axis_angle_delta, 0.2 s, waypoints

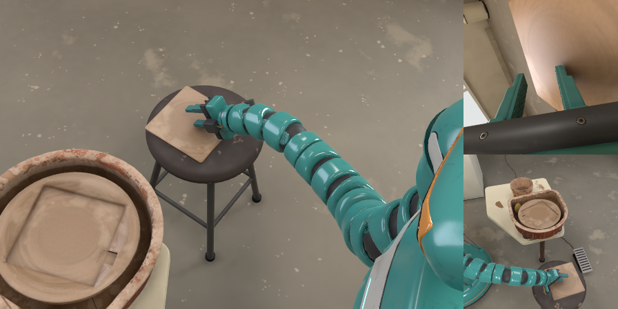R 738 -418 483, 82 1 -57, -57 -1 -82, 39. Camera 187 340 1695, 27 -49 -83, -82 -57 7

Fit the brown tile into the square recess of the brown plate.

position: -3.5 -0.1 -0.4; rotation: -0.57 0.29 0.77 0.9; gripper: 4.0
